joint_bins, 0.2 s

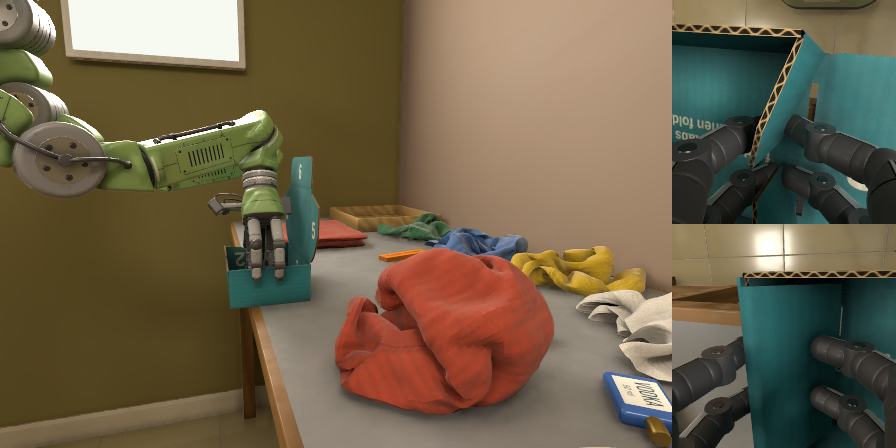R joints -25 10 34 61 101 148 49, 509 -81 51, 0 -34 -94, 1 94 -34, 34, tips 19 -25 147, 18 25 146, -18 25 147, -18 -24 147. L joints -2 6 35 60 69 -134 -31, 512 101 17, -10 -31 -94, -6 95 -31, 0, tips 18 6 145, 18 -7 146, -18 -7 146, -18 5 144. Torso joints 768. Base. Camera 428 -740 241, 30 94 -16, 95 -30 0

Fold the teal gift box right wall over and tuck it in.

130 126 129 132 130 127 127 33 128 130 127 128 125 127 128 126 127 128 131 127 128 128 128 128 128 128 128 1 128 128 128 128 128 128 128 128 128 128 128 128 128 128 128 128
